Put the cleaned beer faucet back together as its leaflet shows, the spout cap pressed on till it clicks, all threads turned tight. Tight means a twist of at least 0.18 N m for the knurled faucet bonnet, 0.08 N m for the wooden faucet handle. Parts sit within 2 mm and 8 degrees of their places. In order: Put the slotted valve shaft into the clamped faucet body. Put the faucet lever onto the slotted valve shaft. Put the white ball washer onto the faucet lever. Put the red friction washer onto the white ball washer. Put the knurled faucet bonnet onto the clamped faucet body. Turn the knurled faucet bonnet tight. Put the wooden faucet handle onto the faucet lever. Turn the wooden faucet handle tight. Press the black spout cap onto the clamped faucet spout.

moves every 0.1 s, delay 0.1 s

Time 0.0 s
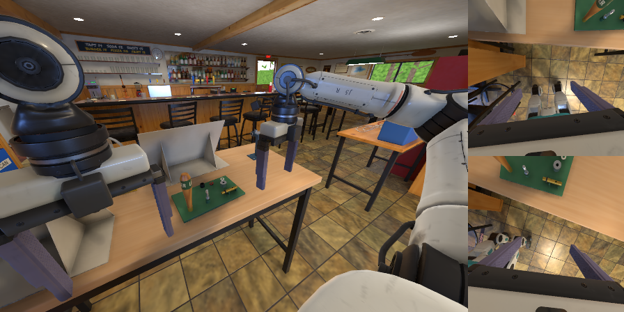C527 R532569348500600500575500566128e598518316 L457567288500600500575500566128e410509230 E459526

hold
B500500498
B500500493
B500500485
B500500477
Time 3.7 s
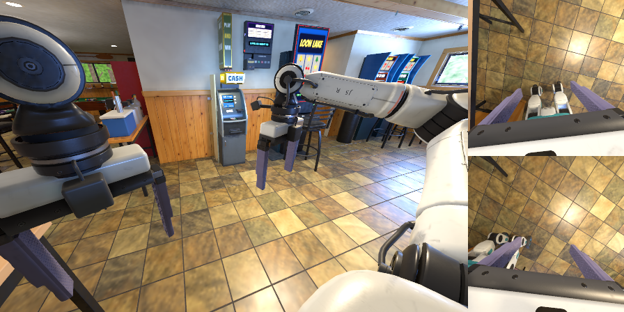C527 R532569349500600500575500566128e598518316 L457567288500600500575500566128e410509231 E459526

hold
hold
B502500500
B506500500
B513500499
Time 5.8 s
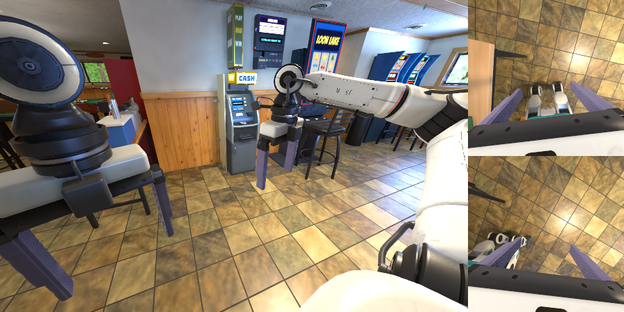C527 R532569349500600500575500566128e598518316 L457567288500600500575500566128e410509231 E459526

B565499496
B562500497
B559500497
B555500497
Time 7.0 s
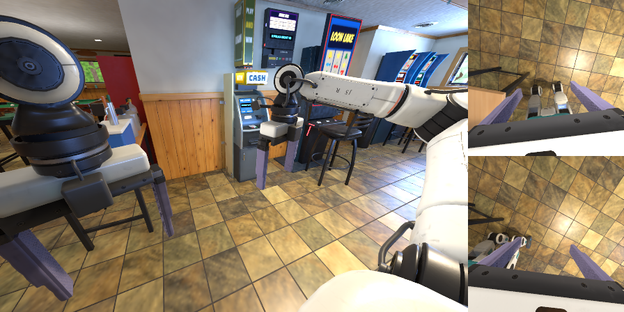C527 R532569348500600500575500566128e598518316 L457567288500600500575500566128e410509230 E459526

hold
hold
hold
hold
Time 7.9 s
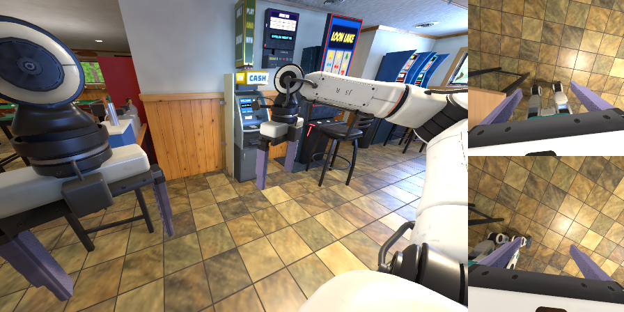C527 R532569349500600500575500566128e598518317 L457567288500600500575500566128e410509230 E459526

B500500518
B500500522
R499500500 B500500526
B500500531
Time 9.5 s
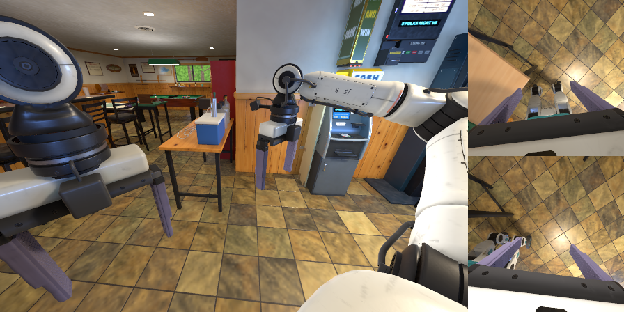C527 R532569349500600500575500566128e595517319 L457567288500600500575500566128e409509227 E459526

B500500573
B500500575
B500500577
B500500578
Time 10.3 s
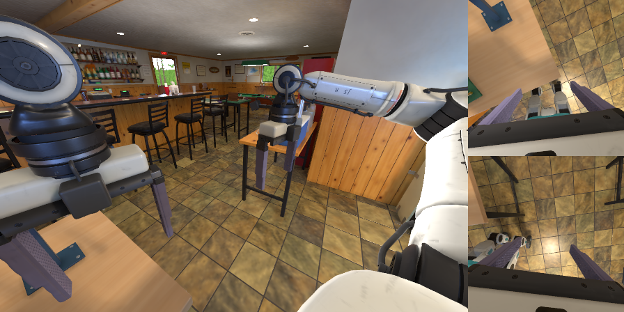C527 R532569349500600500575500566128e594517319 L457567288500600500575500566128e409509227 E459526

B500500584
B500500584
B500500584
B500500584
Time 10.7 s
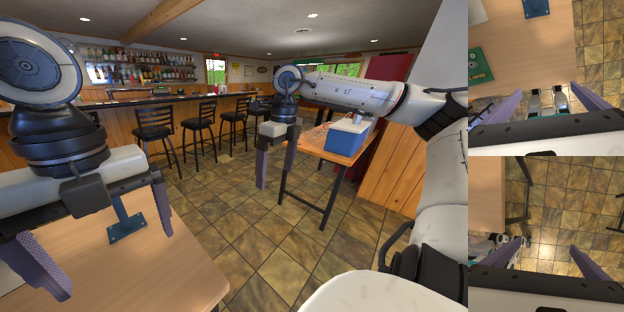C527 R532569349500600500575500566128e594517319 L457567288500600500575500566128e409509227 E459526

B500500584
B500500584
B500500583
B500500582
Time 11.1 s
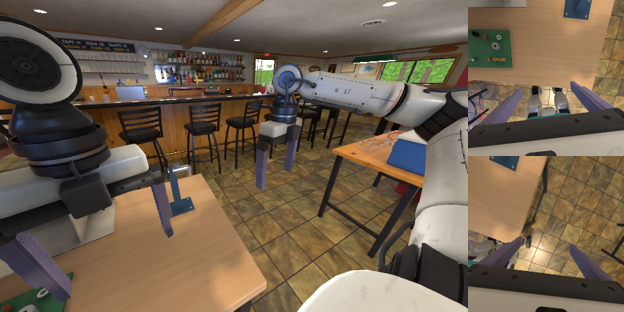C527 R532569349500600500575500566128e594517319 L457567288500600500575500566128e409509227 E459526

B500500581
B500500580
B500500578
B500500576
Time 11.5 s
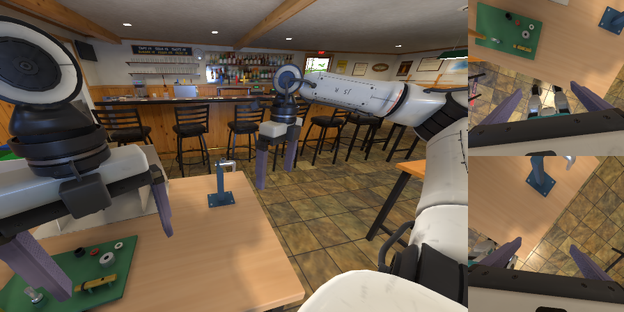C527 R532569349500600500575500566128e595517319 L457567288500600500575500566128e409509227 E459526

B500500575
B500500573
B500500570
B500500567
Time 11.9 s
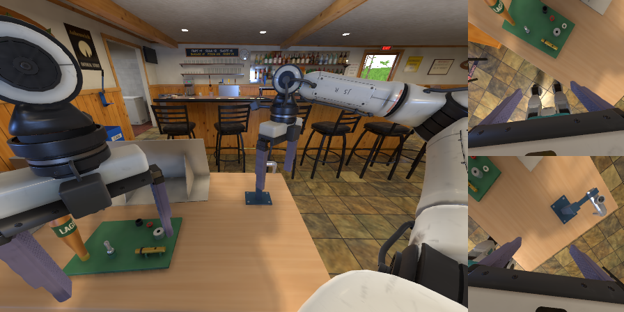C527 R532569349500600500575500566128e595517319 L457567288500600500575500566128e409509227 E459526

B500500564
B500500561
B500500558
B500500556
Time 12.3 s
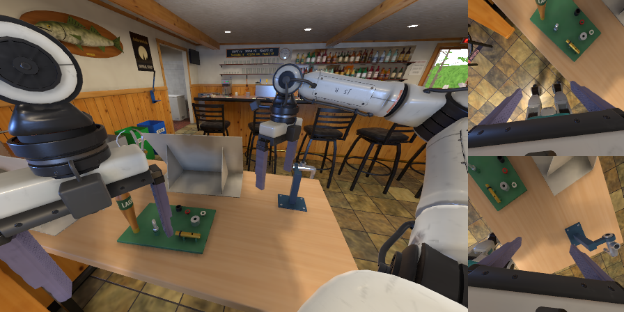C527 R532569349500600500575500566128e595517318 L457567288500600500575500566128e409509228 E459526

B500500552
B500500548
B500500545
R501500500 B500500542
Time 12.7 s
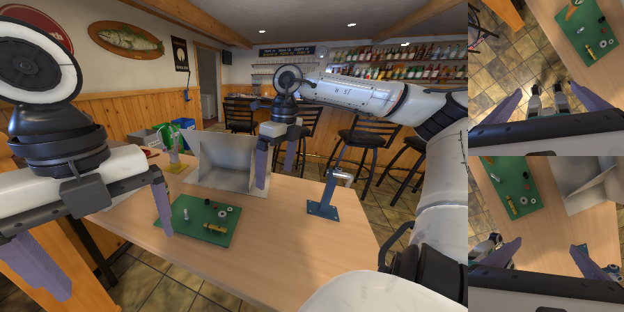C527 R532569349500600500575500566128e596517318 L457567288500600500575500566128e409509228 E459526

B500500537
B500500533
B500500529
B500500525
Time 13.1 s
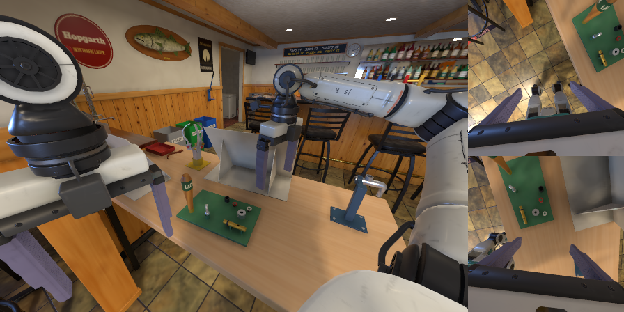C527 R532569349500600500575500566128e597518317 L457567288500600500575500566128e409509229 E459526

B500500521
L501500501 B500500517
R501500500 B500500512
B500500508
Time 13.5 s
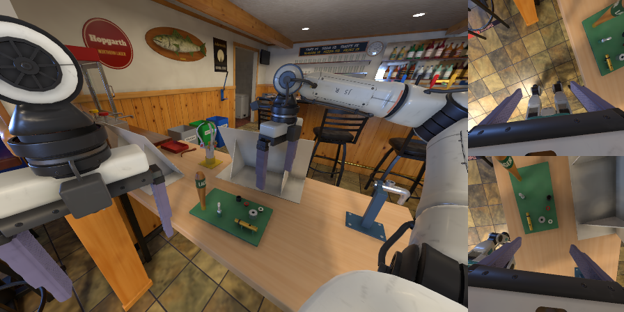C527 R532569349500600500575500566128e598518317 L457567288500600500575500566128e410509230 E459526

hold
hold
hold
R500499500 L500499500
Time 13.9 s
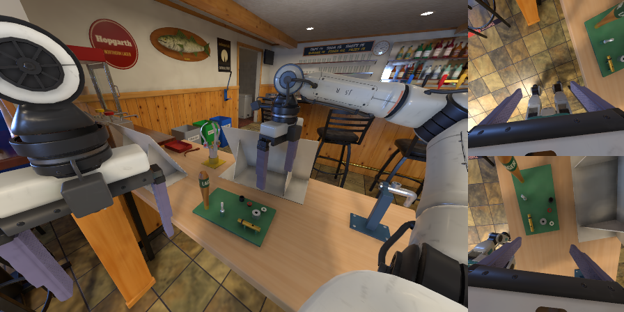C527 R532569349500600500575500566128e598518316 L457567288500600500575500566128e410509231 E459526

R500493500e500493500 L500493500e500493500
R500485500e500485500 L500485500e500485500
R500480500e500480500 L500480500e500480500
R500481500e500480500 L500481500e500480500
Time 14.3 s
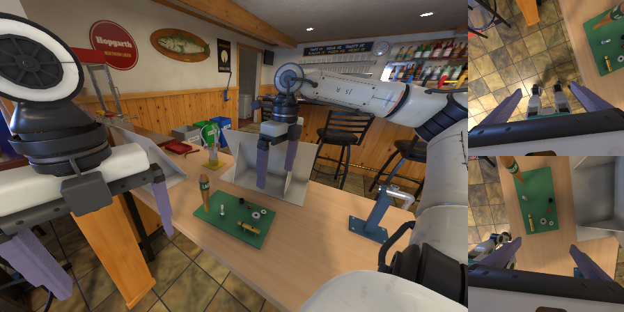C527 R532569349500600500575500566128e598518316 L457566288500600500575500566128e410509231 E459526

R500486500e500485500 L500486500e500484500
R500494500 L500494500e499493500
R500499500
hold
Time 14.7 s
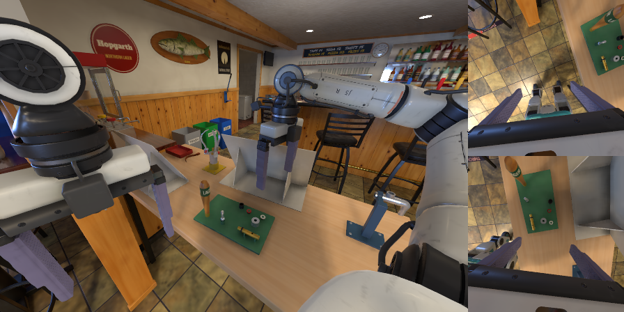C527 R532570349500600500575500566128e598518316 L457567288500600500575500566128e410509231 E459526

hold
hold
B498500505
B493500519
B487500537
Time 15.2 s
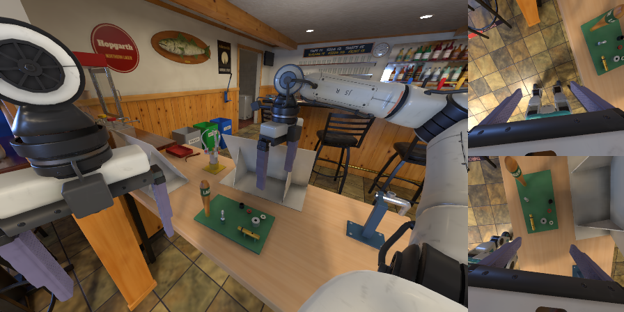C527 R532570348500600500575500566128e597518317 L457567288500600500575500566128e410509229 E459526

R499499499 L499499498 B483499549
B482499552
B484499546
B489500531
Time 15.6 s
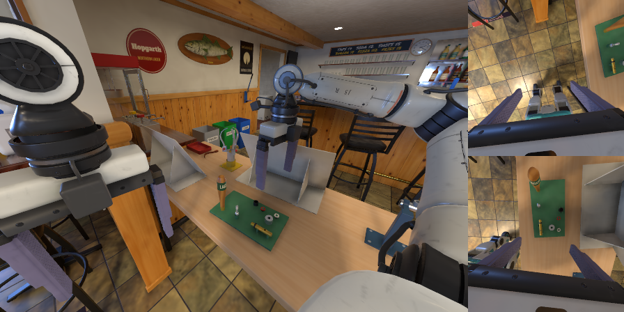C527 R532569349500600500575500566128e597518317 L457567288500600500575500566128e410509228 E459526

hold
R501501500 L501500501
R501501501
hold
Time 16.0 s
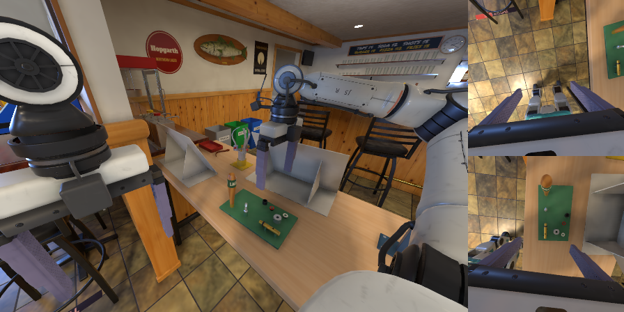C527 R532570348500600500575500566128e598518316 L457567288500600500575500566128e410509230 E459526

hold
hold
hold
hold
E490503
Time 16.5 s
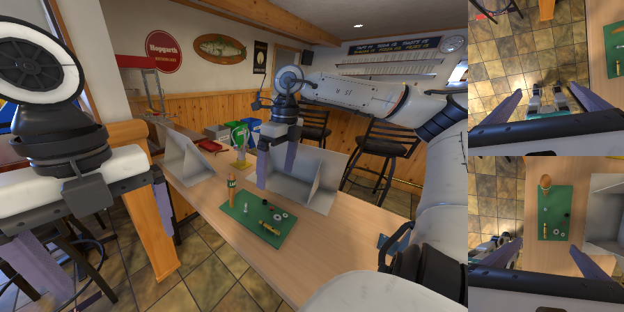C527 R532570349500600500575500566128e598518316 L457567288500600500575500566128e410509230 E459526

E465512
E435522
E416528
E418527
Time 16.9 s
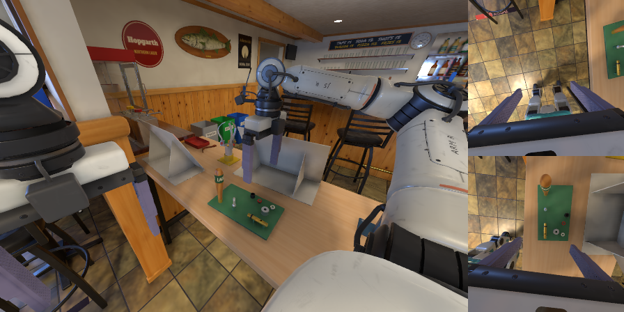C530 R511568352500600500562500578128e581517332 L447566280500600500562500578128e410508215 E449530

E442519
hold
hold
hold
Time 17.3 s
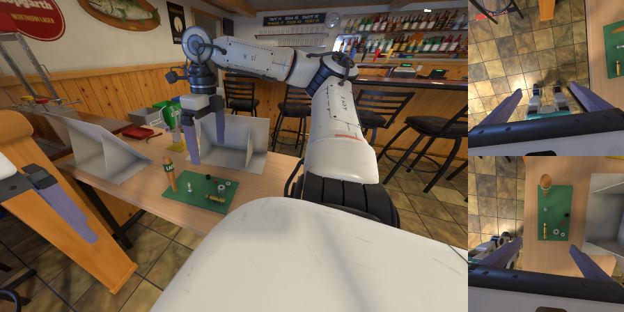C535 R480566351500600500541500591128e553515349 L436564266500600500541500591128e416506194 E435534

hold
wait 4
R498501498499501501500
R495502495497503502500
R492502491496504503500
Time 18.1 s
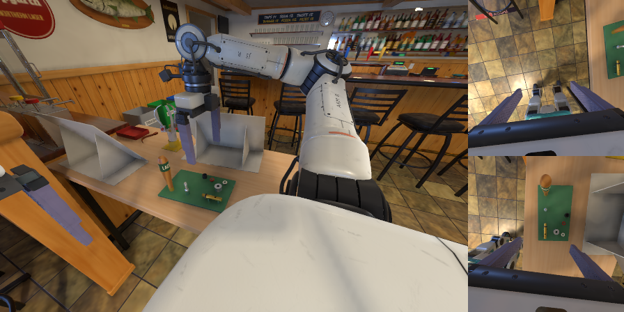C535 R478567351499600499542501591128e552515350 L435564265500600500541500591128e416506193 E434534

R489502488494505505500e502499499
R487502486492507506500e503500499
R485501483491509506500e502501500
R482501480489511507500e502502500
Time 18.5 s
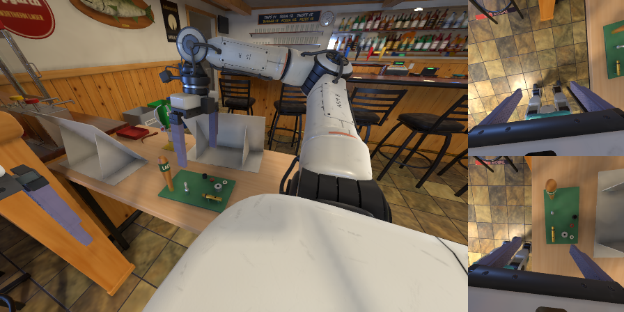C535 R473567345491599489550514586128e553515349 L435564265500600500541500591128e416506193 E434534

R479499478486513508500e503503500
R476496476484516508500e503503500
R473493475482518508500e503502500
R471490474480519508500e503503500
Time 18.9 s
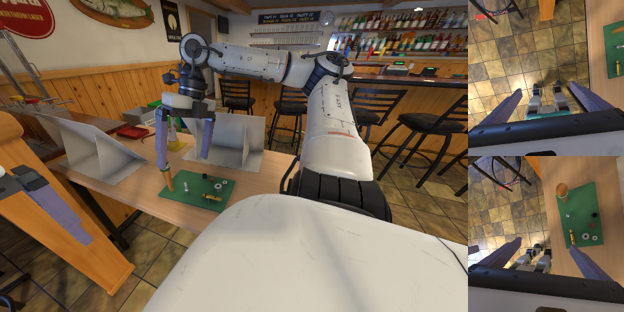C535 R463567335476593472564537567128e554516349 L435564265500600500541500591128e416506193 E434534

R469485475477521507500e504504500
R468480478474524507500e504504500
R466476482472526506500e505504500
R465472486469528504500e504505500
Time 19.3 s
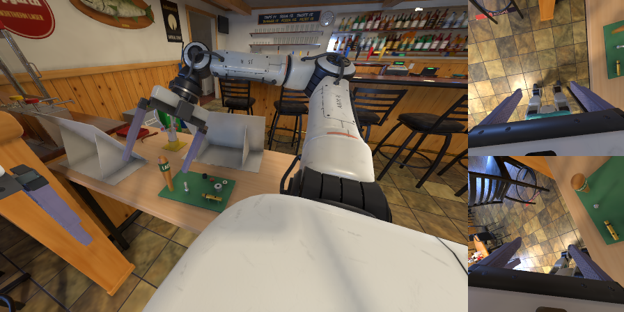C535 R449559324453575453575562523128e555517349 L435564265500600500541500591128e416506193 E434534

R464468492464530502500e504505500
R465466499460531500500e504505500
R470468502456530496500e504504500
R477474502453527492500e503504500
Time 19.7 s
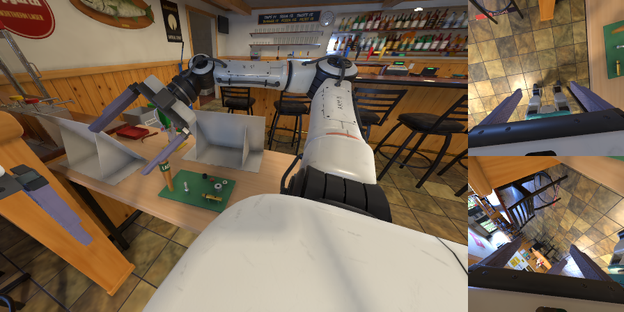C535 R434545321428545446569554453128e557517349 L435564265500600500541500591128e416506193 E434534

R484480500452523487500
R489486497451519484500
R492491494450516481500
R494494493448513479500
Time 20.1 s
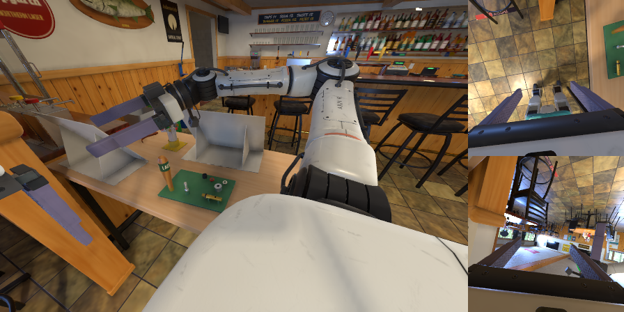C535 R427537321417522448550487414128e558517348 L435564265500600500541500591128e416506193 E434534

R494496495446513478500
R494499497445513477500
R494500500444512477500
R494503504442512476500
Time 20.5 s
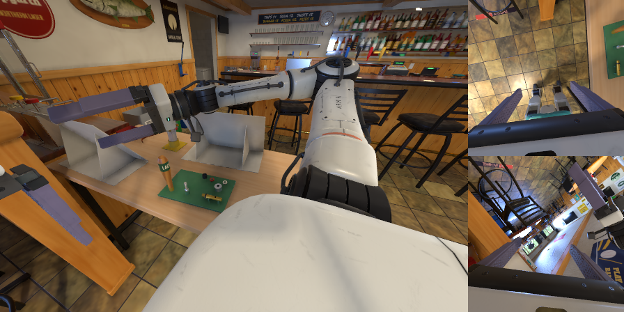C535 R424535319412510453516413453128e557517348 L435564265500600500541500591128e416506193 E434534

R494507507440513475500
R495511508439513475500
R497516508438513475500
R499521507438513475500
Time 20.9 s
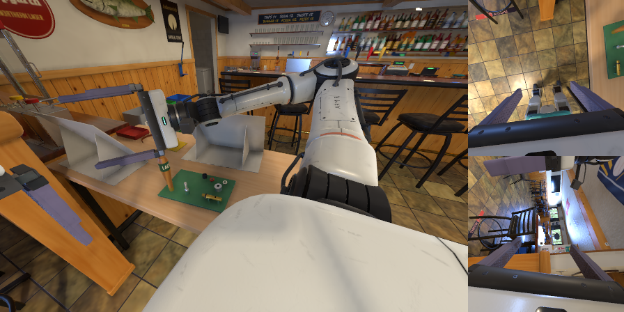C535 R422539322407505464478413543128e558518349 L435564265500600500541500591128e416506193 E434534

R500526505438513474500
R503530502438513474500
R506533499439514474500
R508535495440515474500
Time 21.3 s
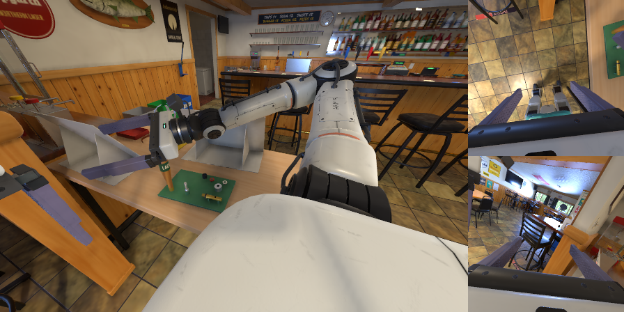C535 R423552323404515475474498597128e558519349 L435564265500600500541500591128e416506193 E434534

R511537491441515474500e499500500
R514539488443516472500e498494499
R518540486450516469500e500497499
R521535489470511470500e502497499
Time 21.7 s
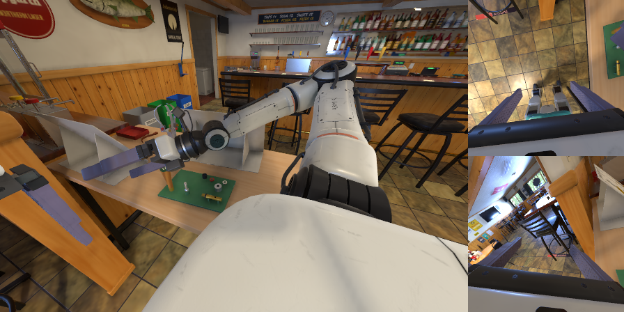C535 R428569319409534476514578561128e558519349 L435564265500600500541500591128e416506193 E434534

R520523502496503476500e501493497
R517512515514496483500
R515506526523493486500
R516503533525492486500e498488496
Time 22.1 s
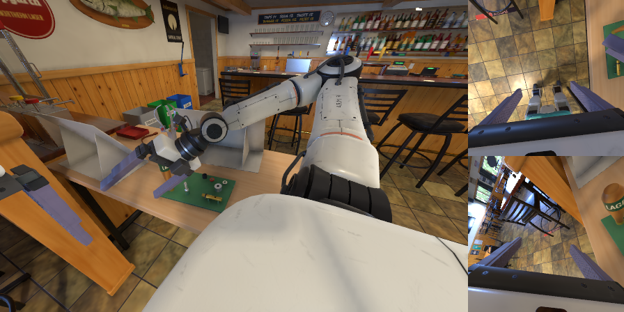C535 R436578322424562480541570558128e559514347 L435564265500600500541500591128e416506193 E434534

R518501537524493485500e497490497
R520500539521494484500
R523501537517495482500
R525501532513495481500
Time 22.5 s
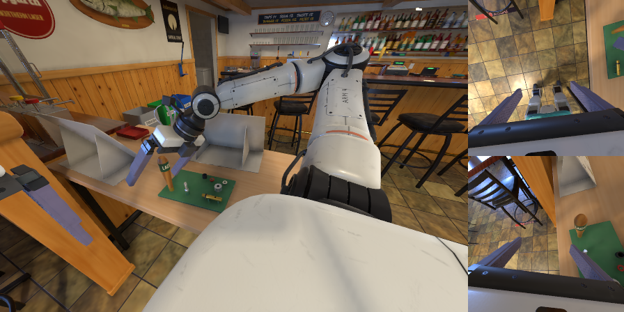C535 R445578339443582498547535581128e556508345 L435564265500600500541500591128e416506193 E434534

R525499526510494481500
R523497519507493482500
R521495513504492483500
R518493507502492484500
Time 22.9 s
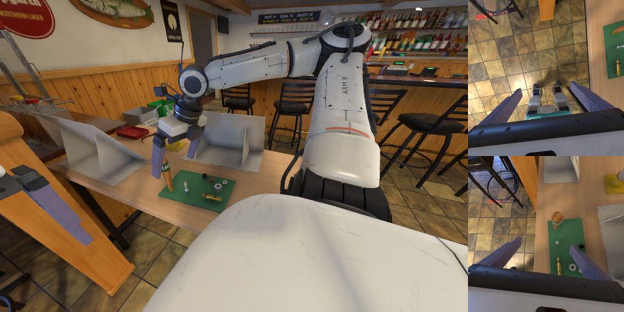C535 R455578349468594506544510589128e550501343 L435564265500600500541500591128e416506193 E434534

R515492503501492485500e481483494
R512492500500492487500e482485494
R510492498499493490500e485490496
R508493497498494491500
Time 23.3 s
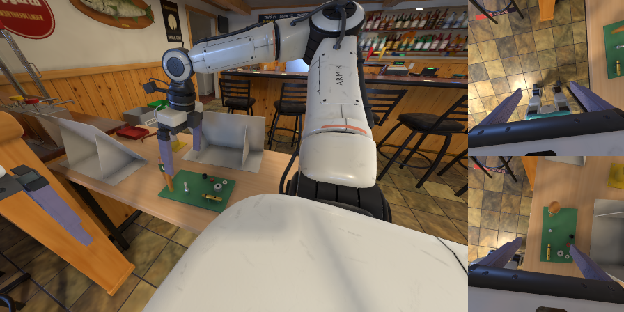C535 R462574350488599504533501594128e543495341 L435564265500600500541500591128e416506193 E434534

R506494497498494493500
R504494497499495494500
R503495497499497496500
R502497498499498497500
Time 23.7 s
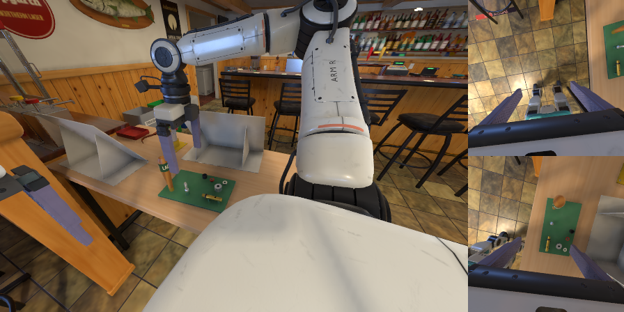C535 R464571349498600501525500597128e539493340 L435564265500600500541500591128e416506193 E434534

R501499499
hold
hold
R500513500500500500460
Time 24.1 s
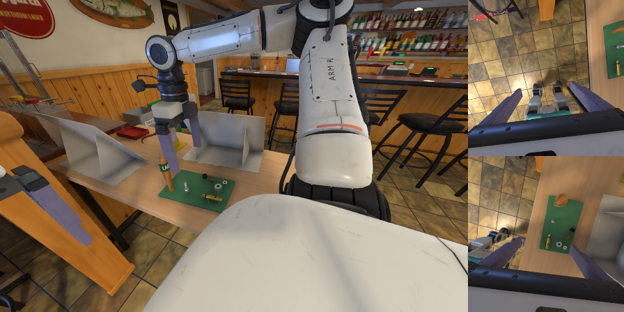C535 R464571348500600500524500597128e538493340 L435564265500600500541500591128e416506193 E434534

R500528500500500500460
R500540500500500500460
R500547501500500501460
R500550500500500501460e490512509
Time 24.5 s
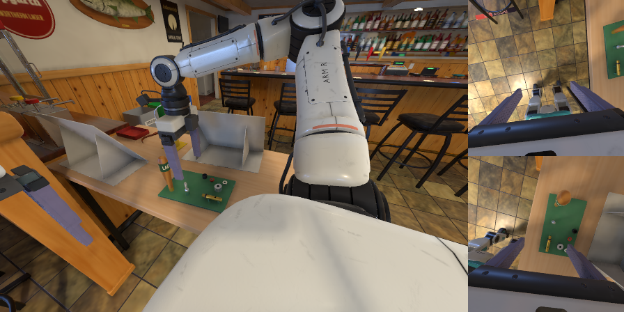C535 R464584348500600500524500597090e536498344 L435564265500600500541500591128e416506193 E434534

R500548500500499500460
R500538500500499500473
R500526500
R501513500
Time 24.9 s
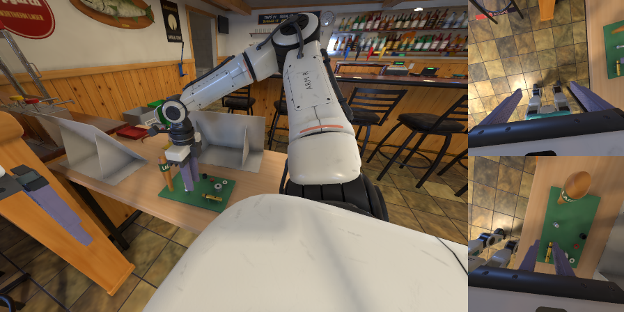C535 R464603348500600500523500597034e531502347 L435564265500600500541500591128e416506193 E434534

hold
hold
hold
R507505507500503500500
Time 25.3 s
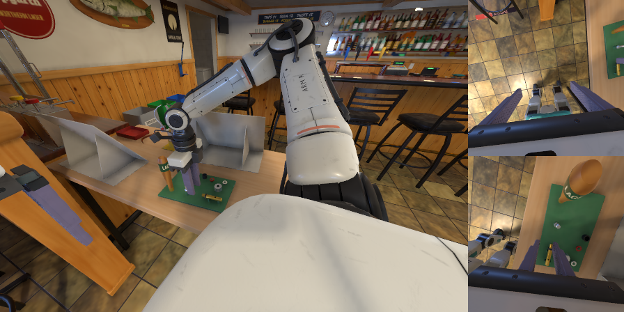C535 R465605348500600500523500597034e531502347 L435564265500600500541500591128e416506193 E434534

R514512513500505500500
R512518511
R507522506501502500500
R503523502
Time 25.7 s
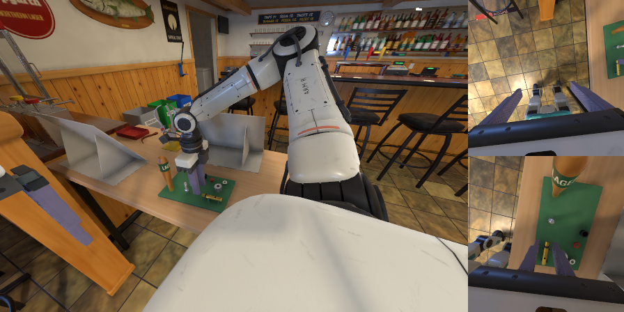C535 R469611352500600500528500596034e533506349 L435564265500600500541500591128e416506193 E434534

R500522500
R500517500
R500511501e494502501
R500505500e497500500
